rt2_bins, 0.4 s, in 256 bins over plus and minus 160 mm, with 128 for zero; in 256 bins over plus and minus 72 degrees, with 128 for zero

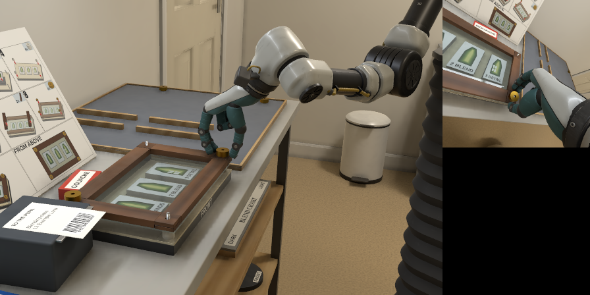R 565 -322 68, 0 1 -100, 26 -96 -1, 32, tips 14 23 124, 23 70 126, 7 70 125, -10 42 59, -22 41 53. Base. Camera 1235 373 434, -65 -68 -35, -73 68 3

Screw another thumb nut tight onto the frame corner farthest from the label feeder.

0 128 128 128 128 127 213 168 128 129 128 128 127 128 128 127 128 128 128 130 128 128 129 128 128 128
